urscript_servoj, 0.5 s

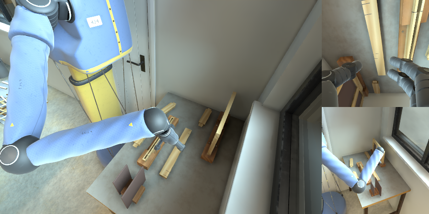R joints 49 41 -57 108 -80 -19 -35, 691 -112 173, 7 37 -93, -100 7 -5, 57, tips 0 -40 176, 15 39 178, -15 39 178. Torso joints 924. Base. Camera 921 -528 929, -42 55 -72, 79 62 2
servoj([0.8548, 0.7225, -1.0016, 1.8857, -1.3998, -0.3253, -0.6029])
rq_move(159)
set_thumb([0.000, -0.040, 0.176])
set_index([0.015, 0.039, 0.178])
set_middle([-0.015, 0.039, 0.178])
set_torso([0.924])
set_base([0.000, 0.000, 0.0000])

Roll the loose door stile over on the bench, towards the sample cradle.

servoj([1.1062, 0.4745, -1.4960, 1.6659, -1.4340, -0.4219, -0.5500])
rq_move(158)
set_index([0.015, 0.040, 0.178])
set_middle([-0.015, 0.040, 0.178])
set_base([0.000, 0.000, -0.0005])
